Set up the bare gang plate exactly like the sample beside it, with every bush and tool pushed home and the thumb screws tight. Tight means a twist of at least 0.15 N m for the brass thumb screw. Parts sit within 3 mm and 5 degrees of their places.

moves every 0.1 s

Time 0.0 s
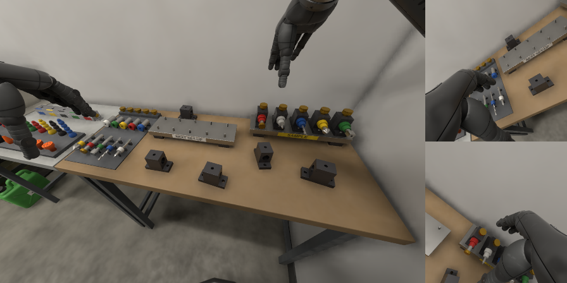C544 R537531340500600500515500599096t515488623i521606624m504606625r487607622l472604602e588524276 L429539302500600500485500401096t515512623i521394624m504394625r487393622l472396602e367536250 E509528

R501499499 L501499499
B501503500
B502511498
B504522496
B506532495
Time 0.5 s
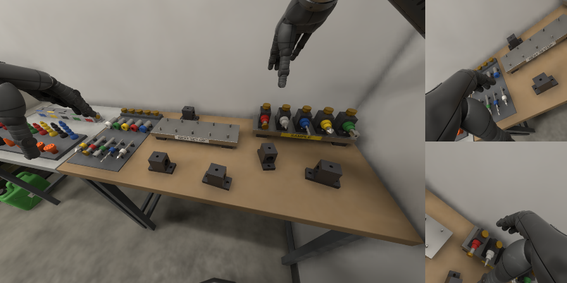C544 R537531340500600500515500599096t515488623i521606624m504606625r487607622l472604602e589524276 L429539302500600500485500401096t515512623i521394624m504394625r487393622l472396602e367536250 E509528

B508541494
B510549492
L499499499 B511554491
B512558491
B512560491
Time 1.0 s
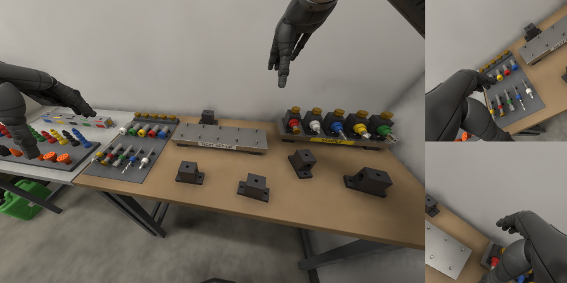C544 R537531340500600500515500599096t515488623i521606624m504606625r487607622l472604602e588524276 L429539302500600500485500401096t515512623i521394624m504394625r487393622l472396602e367536250 E509528

B512559490
B511556491
B510553492
B509546492
B508538493
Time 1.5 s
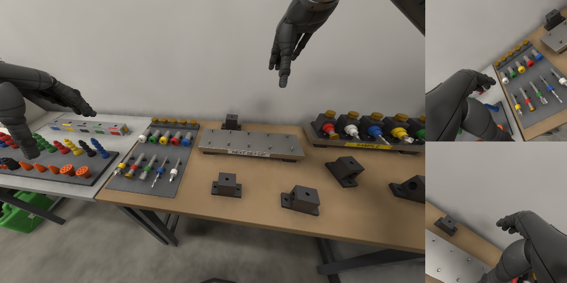C544 R538531340500600500515500599096t515488623i521606624m504606625r487607622l472604602e591524275 L429539302501600500485500401096t515512623i521394624m504394625r487393622l472396602e370536249 E509528

B506528495
B503518497
B501508499
hold
hold
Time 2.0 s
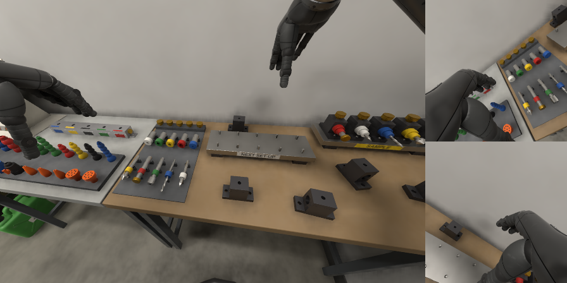C544 R538531339500600500515500599096t515488623i521606624m504606625r487607622l472604602e589524276 L429539302500600500485500401096t515512623i521394624m504394625r487393622l472396602e367535251 E509528

hold
hold
hold
hold
hold
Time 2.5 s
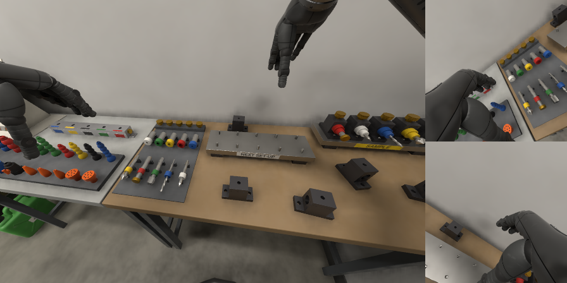C544 R537531340500600500515500599096t515488623i521606624m504606625r487607622l472604602e588524276 L429539302500600500486500401096t515512623i521394624m504394625r487393622l472396602e367536250 E509528

E499500
E483502
R500499499 L500499499 E456506
E429509
E417511
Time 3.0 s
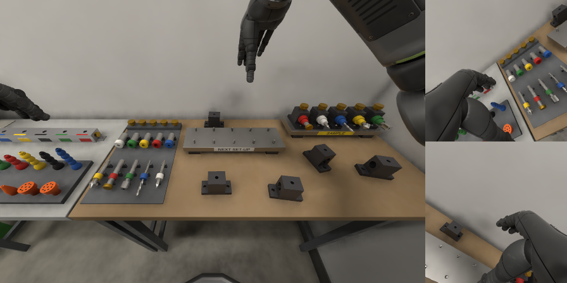C545 R515530345500600500496500600096t515488623i521606624m504606625r487607622l472604602e577523292 L415539288500600500505500400096t515512623i521394624m504394625r487393622l472396602e365535225 E497529

E427509
hold
hold
hold
hold
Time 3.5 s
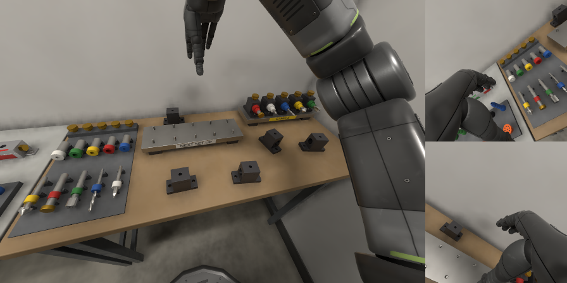C546 R491530346500600500476500597096t515488623i521606624m504606625r487607622l472604602e563523307 L405538270500600500524500403096t515512623i521394624m504394625r487393622l472396602e368535198 E485531

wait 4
Rr500497501
Ri501500500m501500500r500476499l501488505
Ri502500500m502500500r501442481l504457504
Rr502439455l507437481
Ri502500500r503460449l506448456
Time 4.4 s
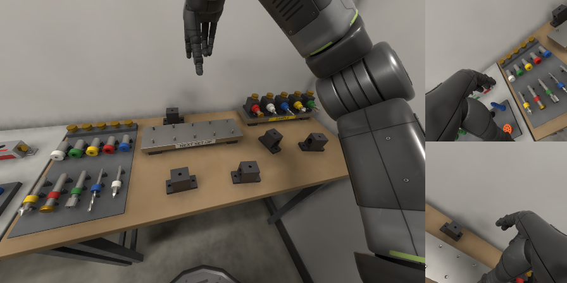C546 R491530346500600500476500597096t515488623i523605624m506606625r489544592l477550598e563523307 L405538270500600500524500403096t515512623i521394624m504394625r487393622l472396602e368535198 E485531

Rl503476456
Rl501498474
Rl500501491
R500501500t500503501i500493501m500496500r500501496l500501497
R497506502t500509501i500488501m500491500l500500498
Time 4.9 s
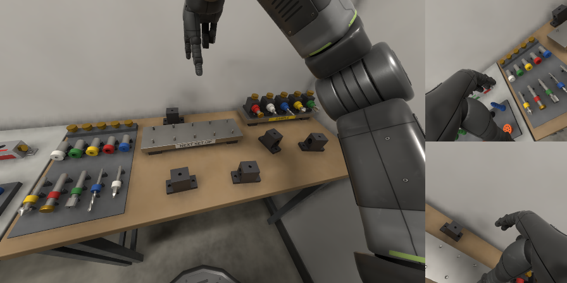C546 R491531346500600500476500597096t515489623i524601625m506604625r490540568l478539560e562523307 L405538270500600500524500403096t515512623i521394624m504394625r487393622l472396602e368535198 E485531

R492512505500501500500t500511501i500486501m500488500
R488518508t500511500i500488500m500488500r500500499
R485521510500501500500t500511500i500489500m500488500
R484524511500502500500t500513500i500489500m500488500
R483525511501502501500t500514500i500495500m501488500
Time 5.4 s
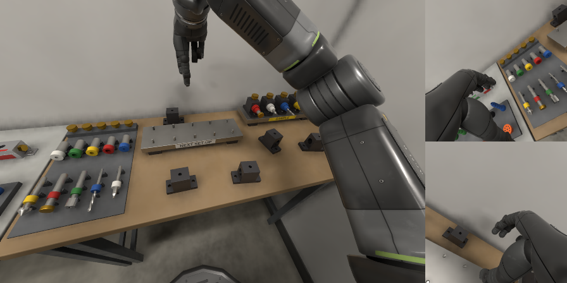C546 R483542352500600499479501598061t515508624i524582626m506585625r490540566l479539559e557528309 L405538270500600500524500403096t515512623i521394624m504394625r487393622l472396602e368535198 E485531

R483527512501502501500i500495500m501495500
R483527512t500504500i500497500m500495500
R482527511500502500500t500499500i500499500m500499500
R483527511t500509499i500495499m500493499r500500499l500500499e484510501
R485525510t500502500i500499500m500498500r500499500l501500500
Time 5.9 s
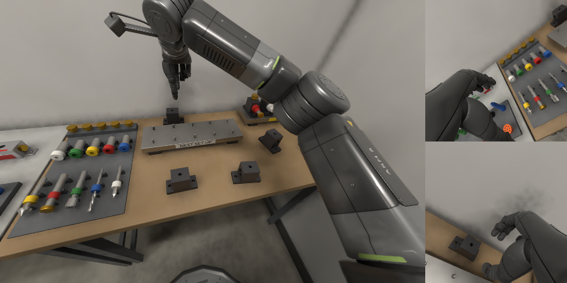C546 R473557358500600499481501598045t515517624i524577625m506577625r490540566l479539559e549535310 L405538270500600500524500403096t515512623i521394624m504394625r487393622l472396602e368535198 E485531

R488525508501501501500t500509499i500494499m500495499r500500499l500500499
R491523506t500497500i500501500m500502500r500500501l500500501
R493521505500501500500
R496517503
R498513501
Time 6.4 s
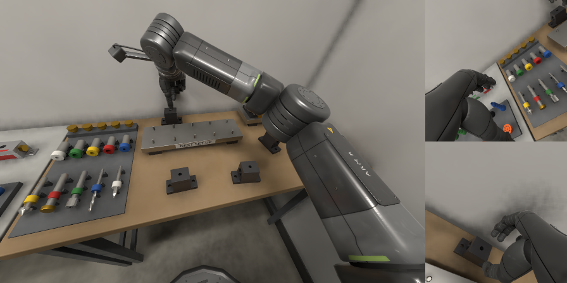C546 R468569361500600500483500599045t515517624i524577625m506576625r490540566l478539560e545541311 L405538270500600500524500403096t515512623i521394624m504394625r487393622l472396602e368535199 E485531

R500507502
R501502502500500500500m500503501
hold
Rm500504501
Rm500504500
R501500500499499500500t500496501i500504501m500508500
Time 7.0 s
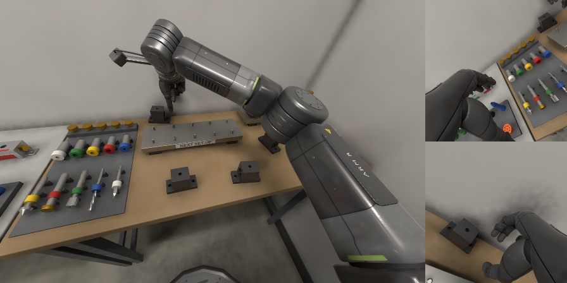C546 R468570362500600501483499599046t515516624i524577625m506576626r490540566l478539560e545543312 L405539271500600500524500403096t515512623i521394624m504394625r487393622l472396602e368535199 E485531

R500500499501495500500t500494500i500506500m500511499
R499499498504491501500t500495500m501512499
R497498497506487501500t500497500m502512499
R496496496508484501500i500501500m502511499
R495496495509483500500e515501501
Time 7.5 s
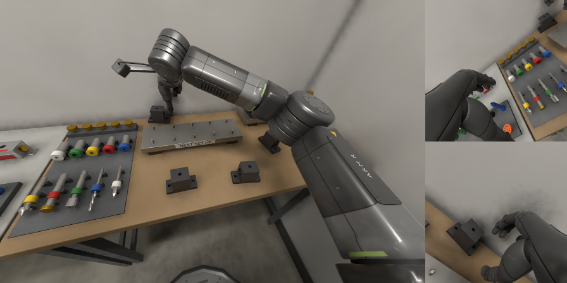C546 R466570360497599512464488592060t515510624i524583625m507587625r490540566l478539560e550545312 L405539270500600500524500403096t515512623i521394624m504394625r487393622l472396602e368535199 E485531

R496496495509483500500
R496496494509483499500
R497497493509484499500m500495501
R497498493509484499500m499493501
R496499495509484498500
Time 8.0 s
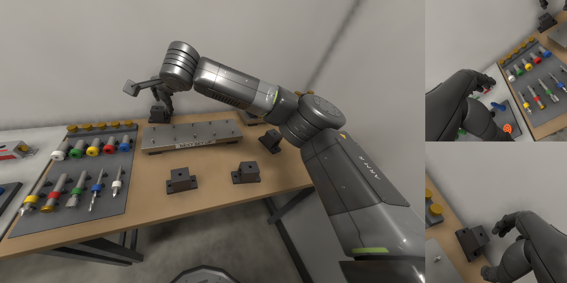C546 R463569358493596528437474574059t515510624i524583625m507585625r490540566l478539560e557547312 L405538270500600500524500403096t515512623i521394624m504394625r487393622l472396602e368535198 E485531

R495499497508484496500
R495499499506483495500
R496500500505483494500
R496500501505483493500
R496500502504483493500
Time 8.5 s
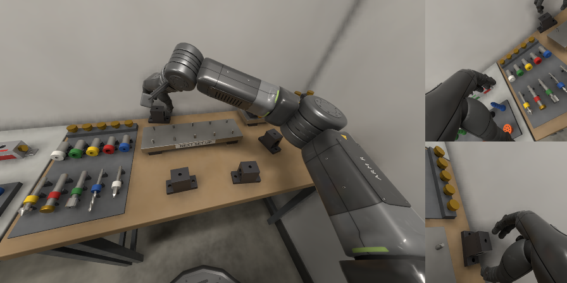C546 R460570358494593536415476547059t515510624i524583625m506584625r490540566l478539560e559547312 L405538270500600500524500403096t515512623i521394624m504394625r487393622l472396602e368535198 E485531

R495500502504483493500e495495500
R495500501504484492500
R495500501504484492500
R495500501504483492500
R496500501504483492500
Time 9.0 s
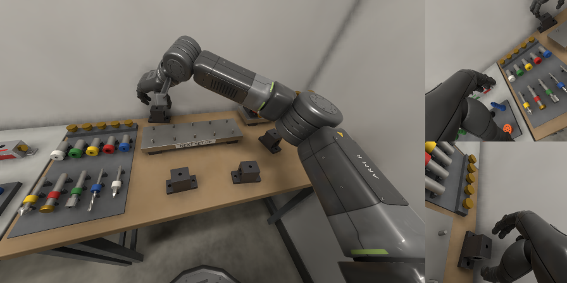C546 R457570360496591541402488517059t515510624i524583625m506584625r490540566l478539560e555545312 L405538270500600500524500403096t515512623i521394624m504394625r487393622l472396602e368535198 E485531

R496500501504484492500
R496500501504485492500
R497500501503488493500
R498499500502492496500
R499499500501496498500
